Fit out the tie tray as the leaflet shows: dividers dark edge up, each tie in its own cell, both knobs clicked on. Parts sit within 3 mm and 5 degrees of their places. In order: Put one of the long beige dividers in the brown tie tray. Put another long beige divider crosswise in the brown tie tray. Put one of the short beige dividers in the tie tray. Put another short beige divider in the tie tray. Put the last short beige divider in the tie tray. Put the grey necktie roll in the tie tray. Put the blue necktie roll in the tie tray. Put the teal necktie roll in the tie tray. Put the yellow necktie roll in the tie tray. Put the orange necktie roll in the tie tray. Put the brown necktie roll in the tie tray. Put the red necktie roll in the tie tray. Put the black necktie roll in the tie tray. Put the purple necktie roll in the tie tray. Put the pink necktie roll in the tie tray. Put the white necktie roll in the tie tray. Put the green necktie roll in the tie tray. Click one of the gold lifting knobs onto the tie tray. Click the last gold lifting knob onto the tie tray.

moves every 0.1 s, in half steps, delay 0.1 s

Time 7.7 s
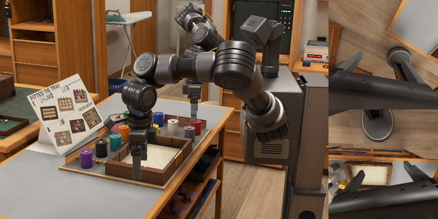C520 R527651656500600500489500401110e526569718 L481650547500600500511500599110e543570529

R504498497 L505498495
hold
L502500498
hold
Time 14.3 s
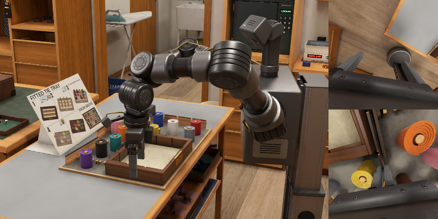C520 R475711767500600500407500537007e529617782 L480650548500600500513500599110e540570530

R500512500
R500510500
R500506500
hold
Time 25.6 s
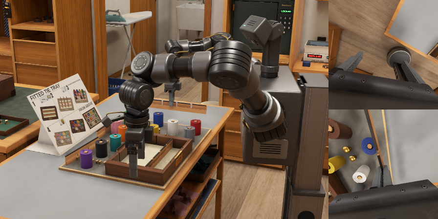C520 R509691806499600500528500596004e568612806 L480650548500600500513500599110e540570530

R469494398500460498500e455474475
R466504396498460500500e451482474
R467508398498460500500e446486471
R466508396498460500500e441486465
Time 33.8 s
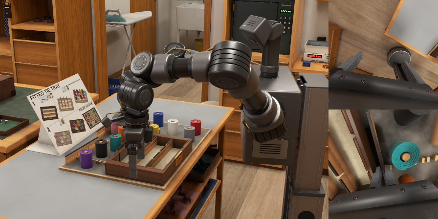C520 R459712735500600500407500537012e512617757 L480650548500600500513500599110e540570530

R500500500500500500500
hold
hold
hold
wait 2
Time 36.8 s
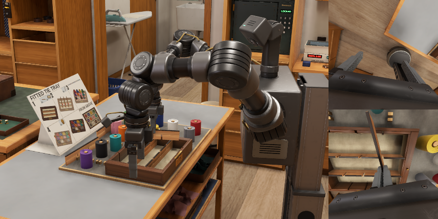C520 R489695721500600500516500599004e521604768 L480650548500600500513500599110e540570530

R524506488500532500500e500496498
R517502491500524500500e501488496
R509500494e501490496
hold
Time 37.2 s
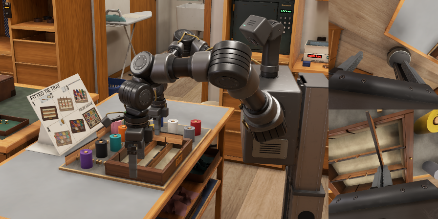C520 R493696719500600500536500593004e521604768 L480650548500600500513500599110e540570530

R500500500
hold
hold
R500500500500502500500
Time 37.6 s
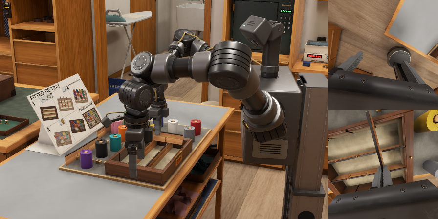C520 R493696719500600500536500593004e522604767 L480650548500600500513500599110e540570530

hold
hold
R502504500
R500510500
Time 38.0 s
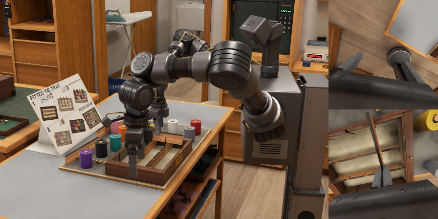C520 R493696719500600500537500593004e522604767 L480650548500600500513500599110e540570530

R500514500
R500518500
R500520500
R500522500
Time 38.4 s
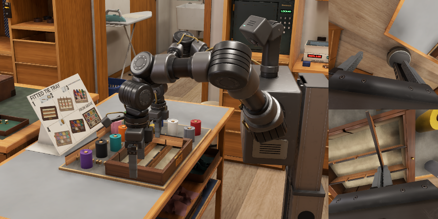C520 R493699719500600500537500593004e521606767 L480650548500600500513500599110e540570530

R500526500
R502530500
R502530500
R500530500
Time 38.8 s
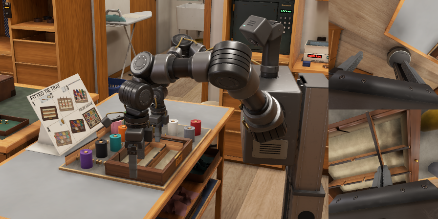C520 R493704718500600500537500593004e519609767 L480650548500600500513500599110e540570530

R500526500
R500524500
R500514500
hold
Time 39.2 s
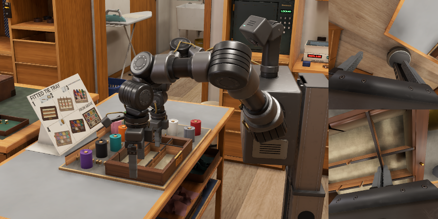C520 R493710718500600500537500593004e518614767 L480650548500600500513500599110e540570530

hold
R500500500500500500514
hold
hold
hold
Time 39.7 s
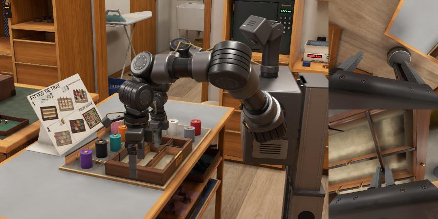C520 R493710718500600500537500593011e518614767 L480650548500600500513500599110e540570530

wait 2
R502496502 L500496500
R502484502e502480500 L500484500e500484500
R500468500e500462500 L500466500e500466500
R500452500e500450500 L502452500e500454500
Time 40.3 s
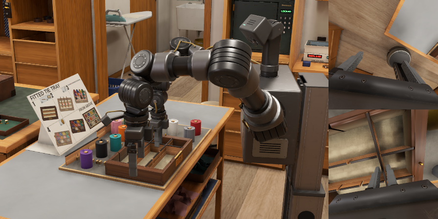C520 R493708719500600500537500593018e518613767 L480648548500600500513500599110e540569530

R500442500e502448502 L502444500e503450504
R500448500e502452502 L500448502e503452504
R500454500e500456500 L500454502e500456502
R500460500e500458500 L500460500e500458498
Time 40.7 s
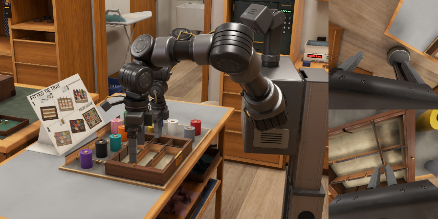C520 R493697718500600500537500593018e519603767 L480637548500600500513500599110e540560531

R500458500e500456500 L500460500e500458498
R500460500e500458500 L500460500e498458498
R500468500e498464500 L500468500e497462494
R500484500e498480502 L500482500
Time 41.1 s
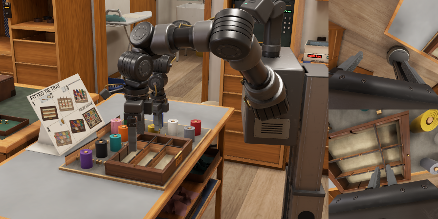C520 R493689718500600500537500593018e518594767 L480629548500600500513500599110e540551531

hold
hold
hold
hold
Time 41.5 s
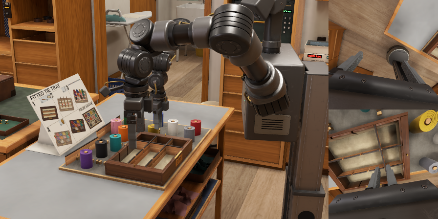C520 R493688718500600500537500593018e518592767 L480628548500600500513500599110e540548530

hold
B500500503
B500500512
B500500527
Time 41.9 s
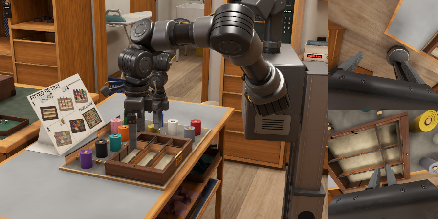C520 R493688718500600500536500593018e518591767 L481628548500600500512500599110e540548530

R499498496 L503500495 B500500541
B500500554
R501498494 B500500563
R501498496500498500500 L503500495 B500500570
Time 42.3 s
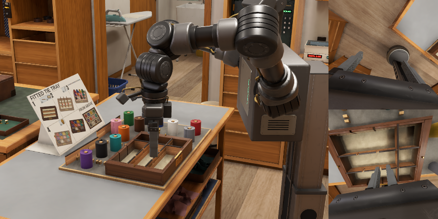C520 R485688702500600500524500597018e505591756 L496628532500600500499500600110e554548523

B500500574
B500500574
B500500571
B500500565
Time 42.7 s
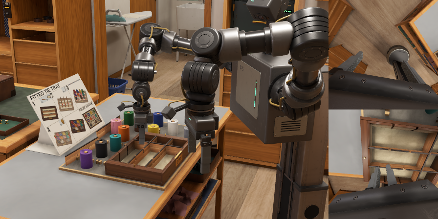C520 R477688674500600500501500600018e486591732 L524628510500600500477500597110e583548515

B500500555
B500500545
R499500504 L497498505 B500500531
B500500515
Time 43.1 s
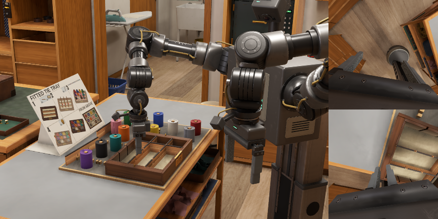C520 R475688654500600500486500599018e474591710 L548628499500600500463500593110e607548513

R499502506500502500500 L495498505
hold
hold
hold
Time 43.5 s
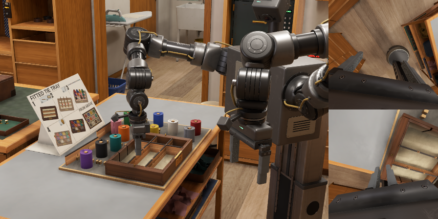C520 R475688653500600500485500599018e472592707 L549628499500600500461500592110e610548513

hold
R488502512500494500506
R471506531500488500500
R447512556500478500500
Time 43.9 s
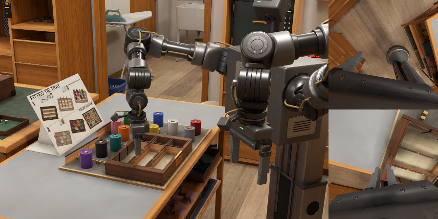C520 R473688654500600500483500599022e472592708 L549628498500600500461500592110e610548513

R429514573500470500500
R422516580500468500500
R421516582500468500500e509502553
R421516582500466500500
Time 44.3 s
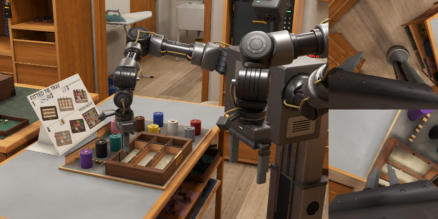C520 R459691668501600500464500593024e473593719 L549628499500600500461500592110e610548513

R420514580500464502500e508514545
R420514580500466502500e505526542
R421516582500466500500e503526530
R421516582500466500500e502530522
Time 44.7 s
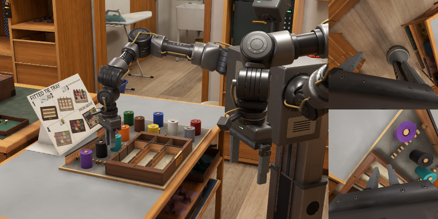C520 R443694685500600500443500582024e474596728 L549628499500600500461500592110e610548513

R418516581500466502500
R420516580500466502500e499528506
R421516582500464502500e494530491
R422516580500466500500e488538476
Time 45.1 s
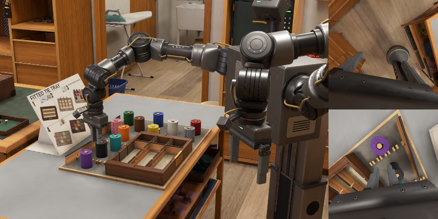C520 R426698701500600500425500566024e474602731 L549628499500600500461500592110e610548513

R422516578500468500500e485542450
R437516561500474500500e486546443
R456508540500480502500e489542449
R479502518e495524470
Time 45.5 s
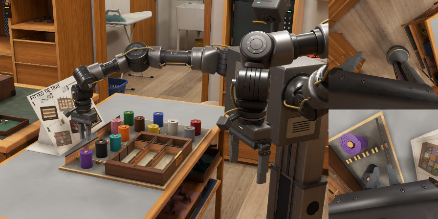C520 R412701716501600500413501549024e472610722 L549628499500600500461500592110e610548513

R493500507
hold
hold
hold
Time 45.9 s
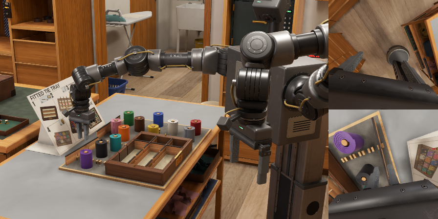C520 R411701717500600500412500547024e471613718 L549628499500600500461500592110e610548513

hold
hold
hold
R502498498
hold
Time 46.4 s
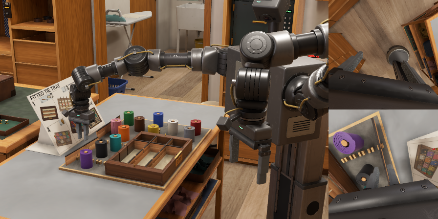C520 R411701717500600500412500547024e471613718 L549628499500600500461500592110e610548513

hold
hold
R498516500
R498534498
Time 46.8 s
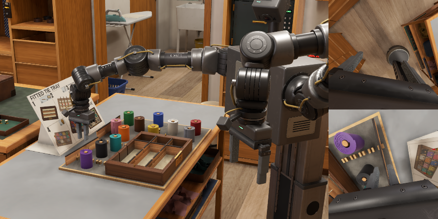C520 R411701717500600500412500547024e471613718 L549628499500600500461500592110e610548513

R498546498
R498546498
R498544500
R500536500
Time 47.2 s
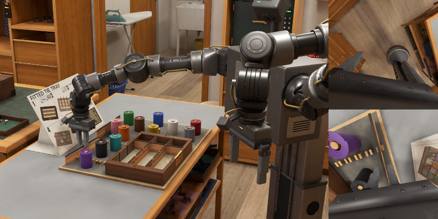C520 R410710717500600500412500547024e471620715 L549628499500600500461500592110e610548513

R500522500
hold
hold
R500500500500500500476
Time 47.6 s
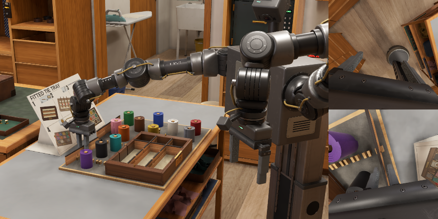C520 R410714717500600500412500547024e471624712 L549628499500600500461500592110e610548513

hold
hold
hold
hold
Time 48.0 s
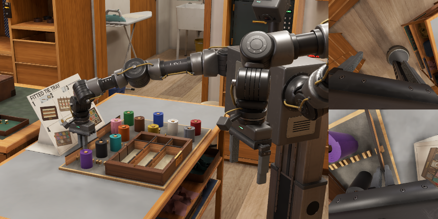C520 R410714717500600500412500547004e471625712 L549628499500600500461500592110e610548513

hold
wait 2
R502480500
R502456500
R508424497500502500500
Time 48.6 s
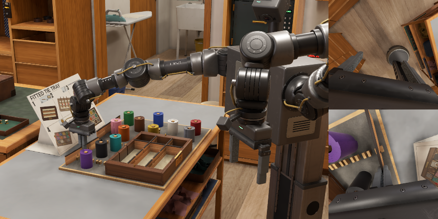C520 R410713717500600500412500547004e471624713 L549628499500600500461500592110e610548513

R518406497500508500500
R535408494500518500500
R555426491500528498500
R567458487500536498500
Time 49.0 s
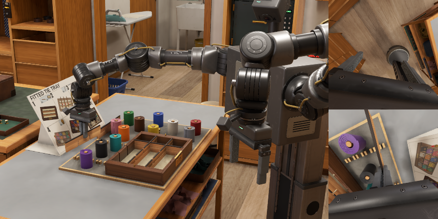C520 R413696716500600500415499552004e472608725 L549628499500600500461500592110e610548513

R569484486500538500500
R571502486500540500500e525492563
R572506484500540498500e523492553
R574508483498540498500e522494545
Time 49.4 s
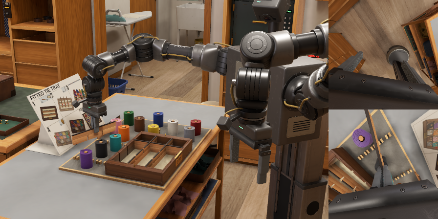C520 R427691713499600501431499572004e478603741 L549628499500600500461500592110e610548513

R574508483498540500500e521492539
R572506484500540500500e518494534
R575508485500540498500e518504534
R573508486500540498500e517506532
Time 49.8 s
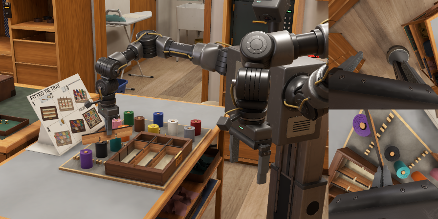C520 R442693710499600501454499589004e482602750 L549628499500600500461500592110e610548513

R573508486500538498500
R572504484500538498500
R572506484500540498500
R570506484500540500500
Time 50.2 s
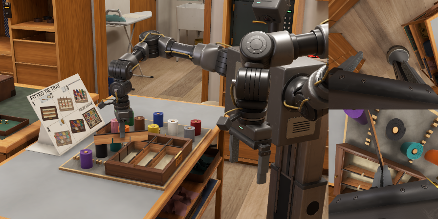C520 R457694707500600500480500598004e485603755 L549628499500600500461500592110e610548514

R572508484500540500500
R572508484500540500500
R570506484500538498500
R570506484500538498500
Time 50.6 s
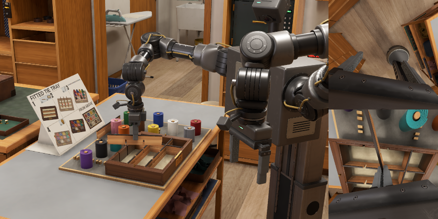C520 R471695704500600500508500600004e487605757 L549628499500600500461500592110e610548514

R569506486500538498500
R557506488500532500500
R539504491500522500500e494500491
R519502495e495494497
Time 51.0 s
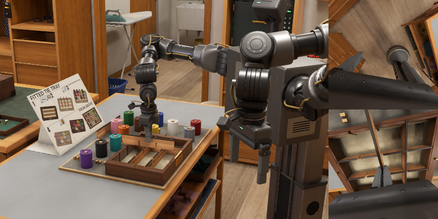C520 R484697701500600500532500595004e486607757 L549628499500600500461500592110e610548513

R506500499
hold
hold
hold
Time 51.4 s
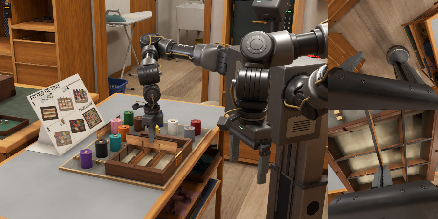C520 R487697700500600500537499593004e485606756 L549628499500600500461500592110e610548513

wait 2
R500504500
R500510500498500500500
R500516500
R500518500
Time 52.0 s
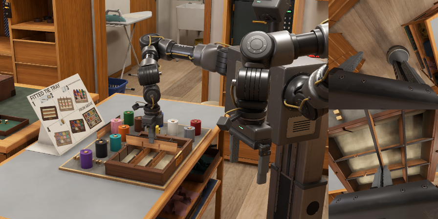C520 R487698700500600500536500593004e486607756 L549628499500600500461500592110e610548513

R500520500
R500522500
R502526500
R500528500
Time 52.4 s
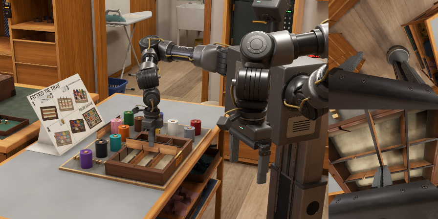C520 R487702700500600499537500593004e485609756 L549628499500600500461500592110e610548513

R500530500
R500530500
R500528500
R500524500
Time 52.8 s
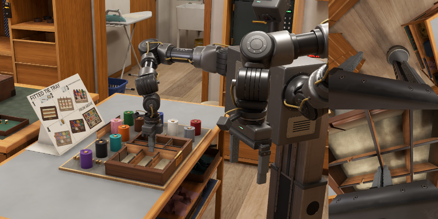C520 R487708700500600500537500593004e485613755 L549628499500600500461500592110e610548513

hold
R500504500
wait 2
R502500500500502500514
hold
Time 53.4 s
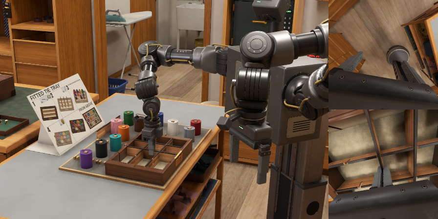C520 R487711700500600500537500593004e485615755 L549628499500600500461500592110e610548513

R500500500500500500500
hold
hold
hold
